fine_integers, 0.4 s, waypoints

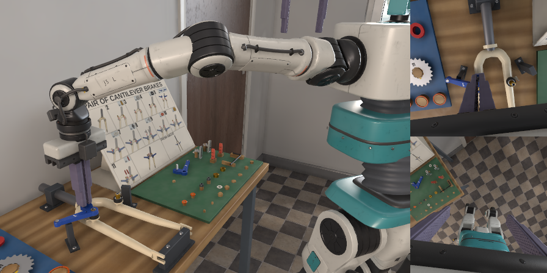R 365 73 470, 0 0 -100, 0 -100 0, 128. L 140 806 96, 3 2 -100, 65 -76 0, 4. Base. Camera -550 754 513, 87 -32 -37, -34 -94 1
36544,7251,46952,-31407,0,-4,12800,13963,80577,9630,-29374,-10782,-548,433,0,0,0

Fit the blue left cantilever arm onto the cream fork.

36545,7267,46955,-31408,-1,-3,12800,13970,80574,9568,-29371,-10778,-580,2232,-2,2,0
